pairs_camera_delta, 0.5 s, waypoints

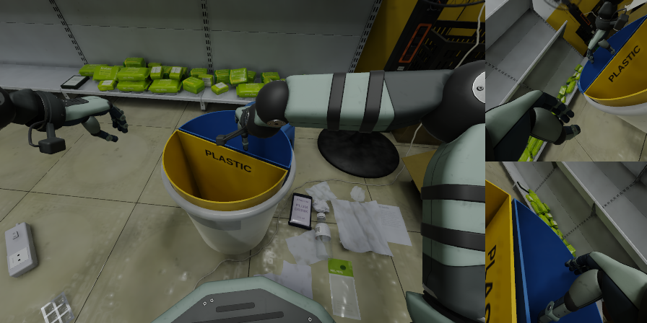R -1 -81 592, -5 46 89, -20 -88 44, 81, tips 12 -9 104, 18 85 105, 3 87 105, -11 88 102. L -276 -64 464, 12 48 87, -45 81 -38, 14, tips 12 -26 105, 17 -52 105, 4 -53 106, -11 -53 102. Base. Head -6 48. Camera 783, 0 -67 -74

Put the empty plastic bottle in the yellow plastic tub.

R: position x=-5 y=-46 z=-56 rotation rx=-1.3 ry=-5.3 rz=-6.8 grip=-1 thumb thumb_x=+0 thumb_y=+0 thumb_z=+0 index index_x=+0 index_y=+2 index_z=+0 middle middle_x=+0 middle_y=+0 middle_z=+0 ring ring_x=+0 ring_y=+0 ring_z=+0 | L: position x=+0 y=+0 z=+0 rotation rx=+0.0 ry=-0.1 rz=+0.1 grip=+1 thumb thumb_x=+0 thumb_y=+0 thumb_z=+0 index index_x=+0 index_y=+0 index_z=+0 middle middle_x=+0 middle_y=+0 middle_z=+0 ring ring_x=+0 ring_y=+0 ring_z=+0 | base forward=+0 left=+0 turn_left=+0.0 | head pan=-0.1 tilt=+0.0
